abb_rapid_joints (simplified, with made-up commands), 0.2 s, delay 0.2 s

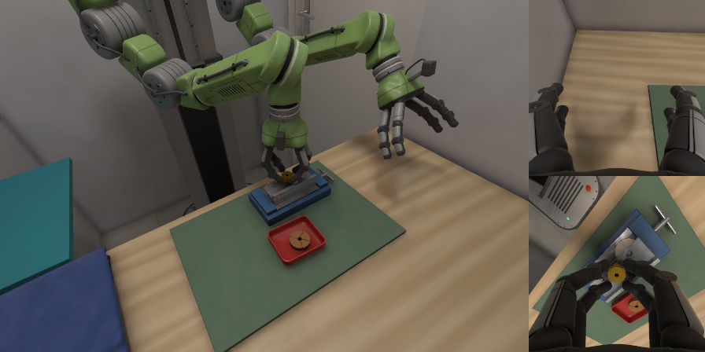R joints -31 16 22 73 123 145 107, 491 47 88, 0 0 -100, 69 72 0, 16, tips 19 -16 147, 18 16 146, -18 15 146, -18 -16 147. L joints 16 -17 52 74 34 -77 96, 624 304 148, 71 1 -70, 1 -100 0, 126, tips 18 82 142, 18 -82 142, -18 -82 142, -18 82 142. Torso joints 748. Base. Camera 887 -194 494, -68 31 -66, 49 87 -9
T_ROB_R: MoveAbsJ [-30.7,16.3,21.7,73.3,122.5,144.7,107.2], v10, fine, tool0;
T_ROB_R: g_MoveTo 15.9;
T_ROB_R: Set_thumb [18.5,-16.0,146.5];
T_ROB_R: Set_index [18.4,15.9,146.5];
T_ROB_R: Set_middle [-18.4,15.2,146.1];
T_ROB_R: Set_ring [-18.4,-15.9,146.5];
T_ROB_L: MoveAbsJ [15.9,-16.8,52.4,73.9,33.7,-77.4,95.7], v10, fine, tool0;
T_ROB_L: g_MoveTo 126.1;
T_ROB_L: Set_thumb [18.4,82.1,142.1];
T_ROB_L: Set_index [18.4,-82.1,141.7];
T_ROB_L: Set_middle [-18.4,-82.1,142.1];
T_ROB_L: Set_ring [-18.4,81.6,141.9];
Set_torso [748.4];
Set_base [0.0,0.0,0.0];

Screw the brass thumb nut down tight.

T_ROB_R: MoveAbsJ [-30.8,12.8,29.8,67.2,124.8,141.7,52.3], v200, fine, tool0;
T_ROB_R: g_MoveTo 14.1;
T_ROB_R: Set_thumb [18.5,-15.1,146.6];
T_ROB_R: Set_index [18.4,15.2,146.6];
T_ROB_R: Set_middle [-18.4,16.0,146.6];
T_ROB_R: Set_ring [-18.4,-15.2,146.5];
T_ROB_L: Set_thumb [18.4,82.3,141.6];
T_ROB_L: Set_index [18.4,-82.1,141.6];
T_ROB_L: Set_middle [-18.4,-81.2,142.5];
T_ROB_L: Set_ring [-18.4,81.3,142.4];
Set_base [0.1,0.2,0.0];
